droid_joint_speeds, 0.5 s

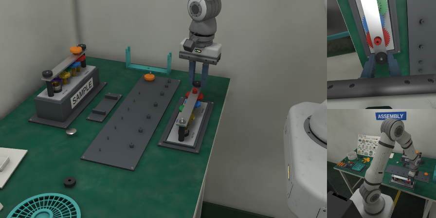R joints 30 26 126 0 28 69, 422 -206 82, 0 0 -100, 99 -14 0, 24. Torso joints 511. Base. Camera 307 709 568, 19 -82 -54, -97 -25 3

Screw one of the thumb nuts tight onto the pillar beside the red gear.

[0.00, 0.00, 0.00, 0.01, 0.00, 0.54, 0.83, 0.000, 0.000, 0.000, 0.000]
